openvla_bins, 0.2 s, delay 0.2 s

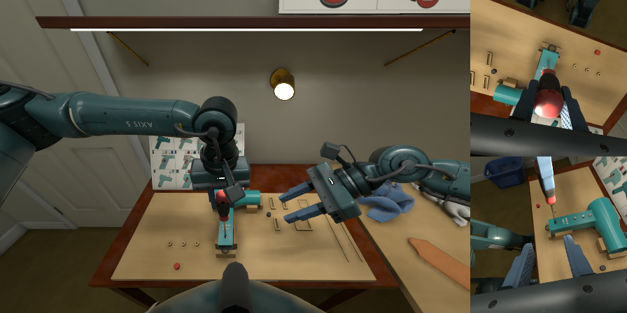R 120 116 357, -77 50 40, 1 -62 79, 42. L -29 109 372, 0 79 61, -100 6 -8, 31. Base. Head 0 38. Camera 1289, 0 -79 -61

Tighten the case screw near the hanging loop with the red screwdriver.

128 128 128 128 128 128 98 128 128 128 127 199 182 0 128 128 128 128 128
